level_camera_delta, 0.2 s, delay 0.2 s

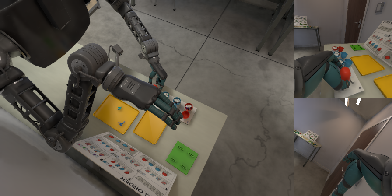R 2 474 197, 43 87 -26, 74 -50 -46, 96, tips 15 -12 123, 21 106 124, 4 106 125, -13 107 122. L -21 920 528, -32 79 -52, -85 1 53, 22, tips 16 -20 124, 15 -72 125, 7 -44 68, -10 -41 61. Base. Camera 995, -6 89 45, 100 7 0

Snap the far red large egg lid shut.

R500500500t500500500 L500504501500500500485t499496499i500505499m500500501r500500500 B500500500
